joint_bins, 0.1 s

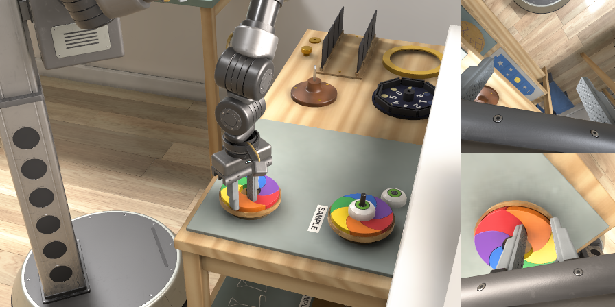R joints 111 23 127 126 42 -7 25, 277 -531 59, 0 0 -100, -96 -27 0, 33. L joints 122 7 -88 135 -70 26 -137, 313 50 287, 0 0 -100, 0 100 0, 110. Torso joints 693. Base. Camera -48 -1485 879, 25 78 -57, 95 -32 -3

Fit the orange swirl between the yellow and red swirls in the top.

128 128 128 128 128 128 128 106 128 128 128 128 128 128 128 255 128 128 128 128
